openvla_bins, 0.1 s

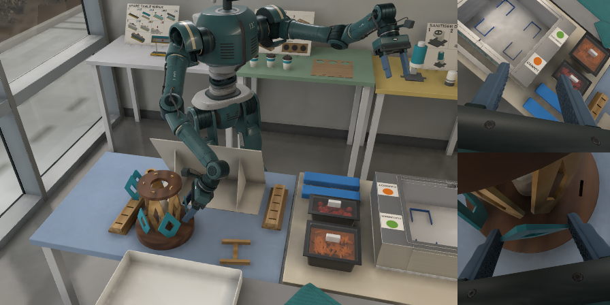R -151 204 1440, -55 70 44, -7 -57 82, 79. L 560 -264 1345, 18 98 -9, -96 16 -22, 58. Base. Camera 1055, -2 -83 -56

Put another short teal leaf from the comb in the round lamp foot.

127 130 129 128 128 128 160 128 128 128 128 128 128 134 128 128 128
